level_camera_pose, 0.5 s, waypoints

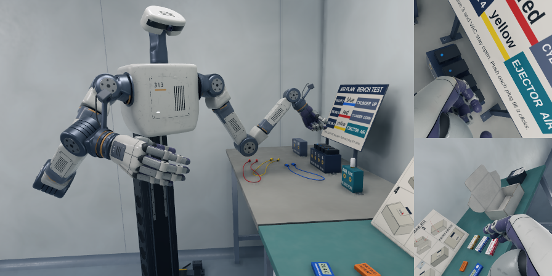R -72 148 613, 90 31 32, 33 3 -94, 96, tips 15 -12 123, 21 106 124, 4 106 125, -13 107 122, -28 104 102. L 559 213 1358, 57 50 -65, -33 -59 -74, 16, tips 17 -25 106, 17 -69 107, 6 -44 75, -10 -40 66, -21 -39 59. Base. Camera 442, -1 18 98, 100 4 0
R482537403590531532533503406096t500500500i500500500m500500500r500500500l500500500 L640553590557550435467441426016t500500500i500500500m500500500r500500500l500500500 B500500500

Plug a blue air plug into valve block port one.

L641557613566570473528443422016
